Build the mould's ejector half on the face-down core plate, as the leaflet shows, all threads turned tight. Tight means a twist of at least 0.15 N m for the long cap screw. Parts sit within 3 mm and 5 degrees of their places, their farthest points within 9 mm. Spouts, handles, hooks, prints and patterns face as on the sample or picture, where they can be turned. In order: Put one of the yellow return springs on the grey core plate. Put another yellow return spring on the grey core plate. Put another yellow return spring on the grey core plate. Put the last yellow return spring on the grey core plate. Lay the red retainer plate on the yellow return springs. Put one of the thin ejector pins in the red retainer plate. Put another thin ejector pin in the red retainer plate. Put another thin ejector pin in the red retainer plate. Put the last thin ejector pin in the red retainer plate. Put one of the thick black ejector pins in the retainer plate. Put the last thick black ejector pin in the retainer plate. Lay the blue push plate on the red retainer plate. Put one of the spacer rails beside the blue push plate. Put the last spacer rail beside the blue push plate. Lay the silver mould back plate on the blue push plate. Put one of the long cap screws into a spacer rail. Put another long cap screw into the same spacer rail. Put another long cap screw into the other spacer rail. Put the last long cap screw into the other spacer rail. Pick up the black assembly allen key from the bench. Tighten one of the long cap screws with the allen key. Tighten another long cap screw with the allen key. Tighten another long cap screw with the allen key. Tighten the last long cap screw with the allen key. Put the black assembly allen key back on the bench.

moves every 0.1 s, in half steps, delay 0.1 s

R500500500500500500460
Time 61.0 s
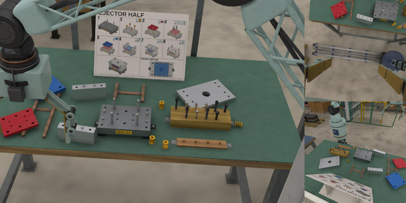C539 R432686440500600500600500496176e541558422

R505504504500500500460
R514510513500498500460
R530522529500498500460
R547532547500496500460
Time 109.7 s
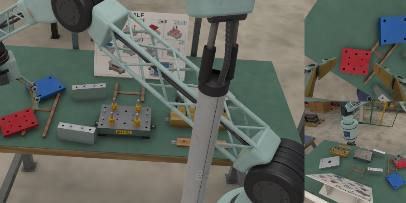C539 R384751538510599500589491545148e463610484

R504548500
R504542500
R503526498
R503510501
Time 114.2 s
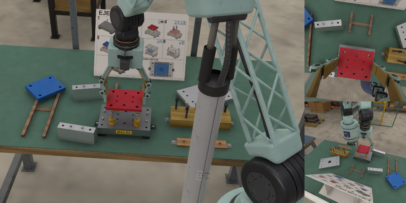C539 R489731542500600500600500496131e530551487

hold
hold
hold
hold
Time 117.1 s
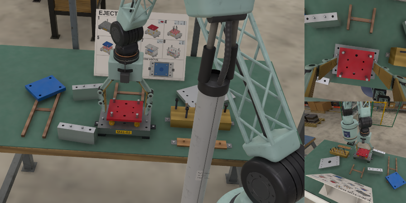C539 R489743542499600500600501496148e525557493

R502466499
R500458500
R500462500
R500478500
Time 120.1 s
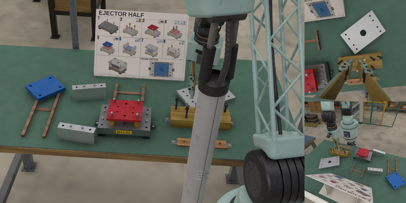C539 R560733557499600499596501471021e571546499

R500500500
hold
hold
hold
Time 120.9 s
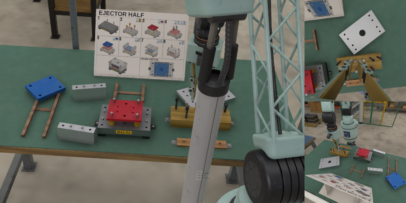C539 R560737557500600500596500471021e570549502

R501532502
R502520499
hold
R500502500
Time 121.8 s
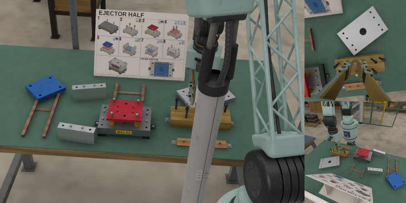C539 R560741558500600500595500470011e570551506

hold
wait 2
R500494500
R500486500
R500466500
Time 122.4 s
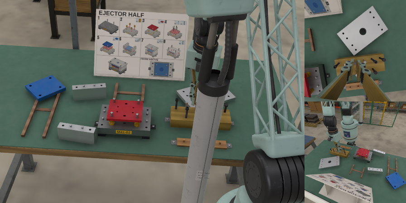C539 R560741558500600500595500470010e570551505

R500446500
R495424498
R485406497
R464406493
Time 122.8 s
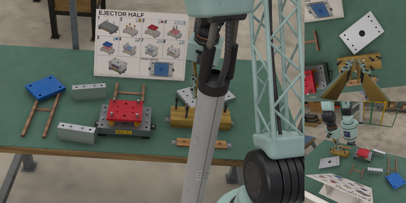C539 R559729557500600500595500470010e571543493

R439420489
R416450486
R398474482
R390492480
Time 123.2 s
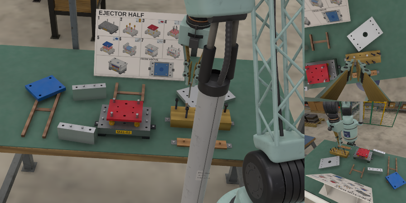C539 R546714555501600500595499470010e565538483

R386498477
R386500477
R387500479
R390502480
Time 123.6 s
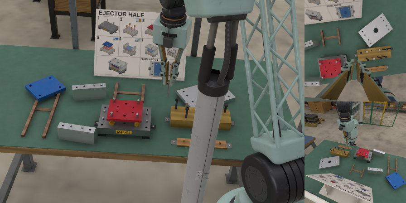C539 R523713551502600500595498470010e553539481

R397502480
R410500482
R425500485
R444500490
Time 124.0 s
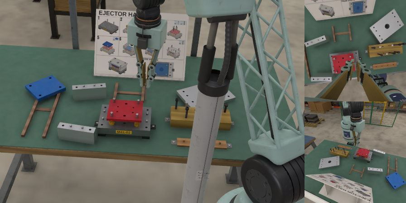C539 R504713547502600500595498470010e543541479

R465502495
R482502496
hold
hold
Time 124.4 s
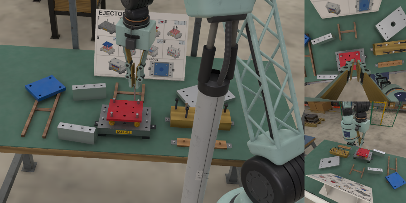C539 R497713546500600500595500470010e541542479

hold
hold
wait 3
R497514499
R497526499
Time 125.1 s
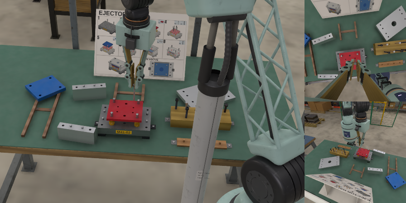C539 R497713546500600500595500470010e541542480

R499538498
R498536497
R498528497
R499518498
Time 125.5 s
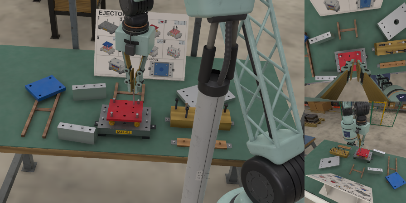C539 R497720545500600499595500470010e538545483

R502510499
R501508502
hold
R498502501
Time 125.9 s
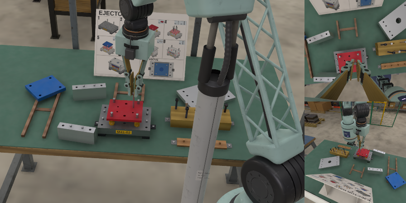C539 R497723545500600500595500470010e537546484

hold
R500500500
hold
hold
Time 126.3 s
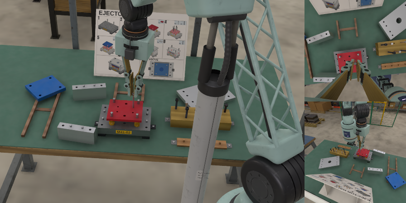C539 R497723545500600500595500470010e537546484

hold
R502500499
hold
hold
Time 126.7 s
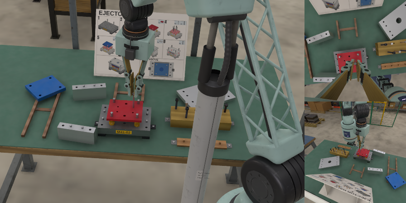C539 R497723545500600500595500470010e537546484

R500508500
R500522500
R501540502
R500554500
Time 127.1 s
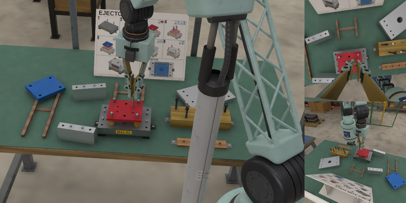C539 R497727545500600500595500470010e536548487

R502556499502500499500
R502550499
R502534499
R500522500
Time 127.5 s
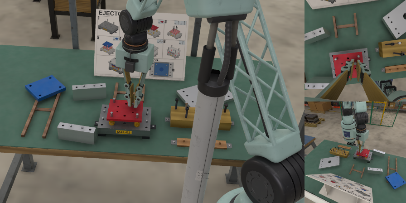C539 R497736545500600500595500470010e533552491

hold
hold
hold
R500500500500500500510
hold
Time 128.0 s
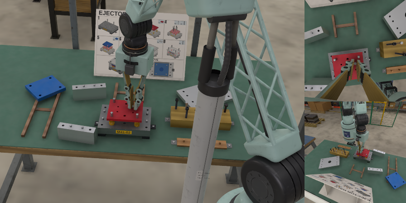C539 R497738545500600500595500470010e531553493

hold
hold
hold
hold
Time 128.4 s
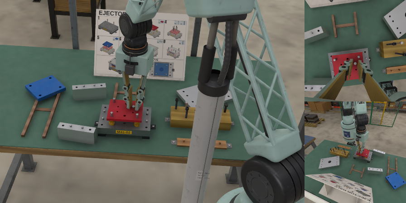C539 R497738545500600500595500470021e531554493

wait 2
R500496500
R500486500
R503472501
R511458503500506500500
R522454506500512500500
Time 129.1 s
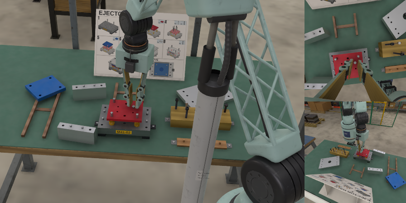C539 R498733545500600500595500469021e534551490

R548468512498516501500
R573488519498518501500
R594500525500522500500
R603504524500524500500
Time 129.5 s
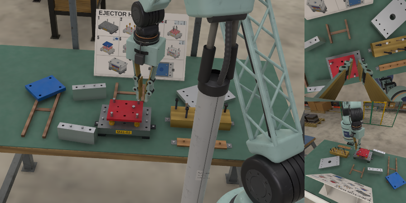C539 R511729549499600500590501457021e543547490

R606504525501526497500
R607506527501526497500
R606506525501524497500
R604508526501524497500
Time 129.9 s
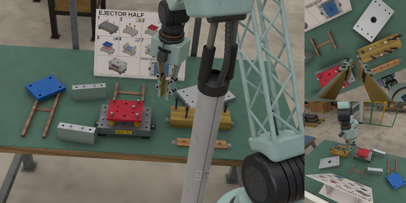C539 R532730554498600500581501441021e556546494

R593518523500522496500
R576530517500520496500
R551544513500518496500
R527548508500514496500
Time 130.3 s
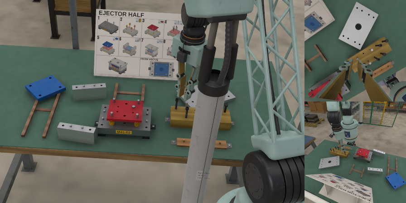C539 R549735558498600499571501430021e565549501

R510538501502510496500
R503524501
R499510498
hold
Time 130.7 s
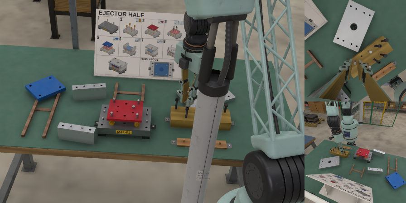C539 R550741558499600500568501427021e564552505

R500500500499500498500
hold
hold
R500500500500500500479
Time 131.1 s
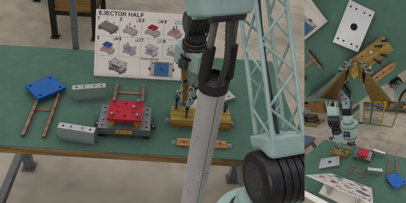C539 R550741558500600500568500427021e563552505

hold
hold
hold
hold
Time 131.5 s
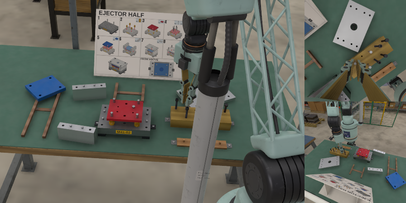C539 R550741558500600500568500427010e563552505

R500492500
R500478500
R500454500
R499434498500498500500
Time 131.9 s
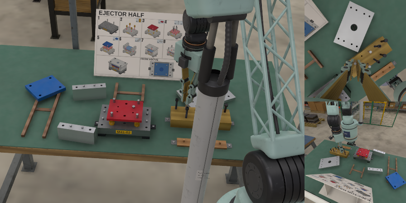C539 R550738558500600500568500427010e564551504

R495416496500488500500
R487406494498474501500
R468408488497468499500
R445420480497466499500
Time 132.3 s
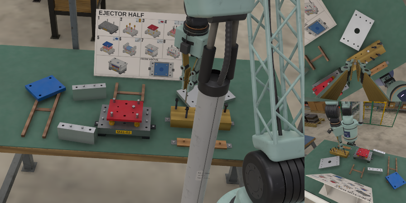C539 R548721557500600501576501435010e566542491

R422444473499466498500
R410468466498466501500
R400490462498466501500
R398504461497464502500
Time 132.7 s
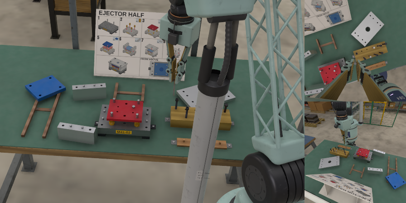C539 R530710551501600501591499458010e559536478

R396510462498464504500
R399510463498466504500
R404508465498468504500
R415508468498472504500
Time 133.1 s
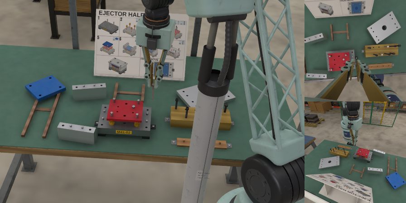C539 R510711543502600501598498481010e548538476

R430508473498476504500
R444506479498482504500
R462506485498488505500
R476504490499492503500
